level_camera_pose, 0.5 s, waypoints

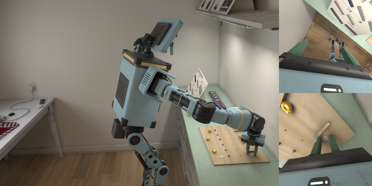R 556 847 1039, -1 100 0, 80 1 -60, 27. L 214 421 1918, 0 100 1, 31 0 -95, 110. Base. Camera 1670, -4 37 93, 100 10 0
R639712510499600500580501440027 L554605729500600501531500405110 B500500500

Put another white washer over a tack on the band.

R639713510500600500580500440014 L554605729500600500531500405110
